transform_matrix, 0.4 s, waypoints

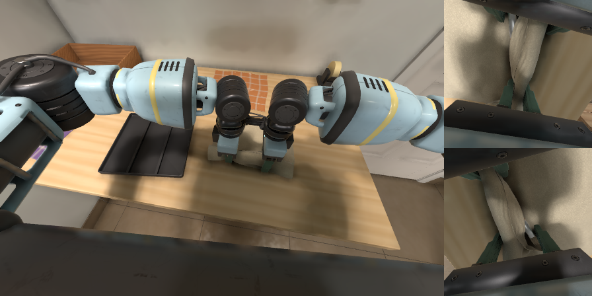R 471 -105 13, -1 -1 -100, 100 -9 -1, 66. L 470 6 15, -1 -1 -100, -100 9 1, 19. Base. Head 5 55. Camera 208 6 428, 57 5 -82, 9 -100 0
right matrix: 0.085 0.996 -0.009 0.471 0.996 -0.085 -0.007 -0.105 -0.008 -0.009 -1.000 0.013; gripper: 0.066
left matrix: -0.093 -0.996 -0.011 0.470 -0.996 0.093 -0.014 0.006 0.015 0.010 -1.000 0.015; gripper: 0.019
base: 0.000 0.000 0.000
head: 0.087 0.961

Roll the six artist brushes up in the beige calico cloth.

right matrix: 0.091 0.996 -0.003 0.468 0.996 -0.091 -0.007 -0.105 -0.007 -0.002 -1.000 0.013; gripper: 0.063
left matrix: -0.096 -0.995 -0.014 0.469 -0.995 0.096 -0.007 0.006 0.008 0.013 -1.000 0.015; gripper: 0.017
